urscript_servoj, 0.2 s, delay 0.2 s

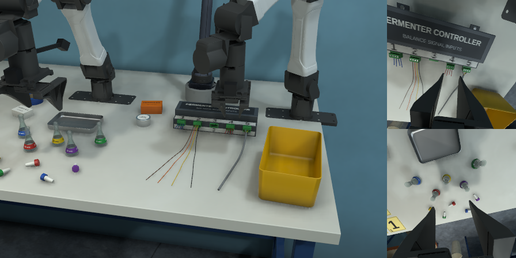R joints 0 26 72 83 89 3, 400 -296 127, -1 2 -100, 6 100 2, 75. L joints 40 5 110 66 91 42, 236 117 71, -1 3 -100, -3 100 3, 34. Camera 1212 192 528, -87 -16 -46, -18 98 1
servoj([-0.0071, 0.4486, 1.2504, 1.4496, 1.5481, 0.0497]) # right
rq_move(0) # right
servoj([0.7020, 0.0952, 1.9283, 1.1435, 1.5894, 0.7306]) # left
rq_move(140) # left

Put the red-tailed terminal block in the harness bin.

servoj([0.7056, 0.0976, 1.9331, 1.1326, 1.5897, 0.7398]) # left
